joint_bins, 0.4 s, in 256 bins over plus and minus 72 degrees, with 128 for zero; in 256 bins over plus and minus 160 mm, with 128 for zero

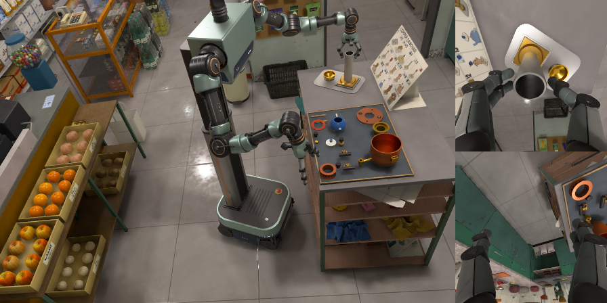R joints 14 28 110 29 -104 -81, 521 -350 1143, 29 0 -96, 0 100 0, 126, tips 0 -75 146, 12 74 147, -12 74 147. L joints 24 45 62 40 -93 -5, 484 589 1056, 0 0 -100, -97 -24 0, 55, tips 0 36 145, 12 -35 147, -12 -35 146. Torso joints 945. Base. Camera 809 -1277 2268, -41 58 -70, 89 40 -19

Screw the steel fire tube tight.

128 128 128 128 128 128 255 128 128 128 128 128 128 128 128 128 128 128 128 128 127 207 112 128 128 128 128 128 128 128 128 128 128 128 128 128
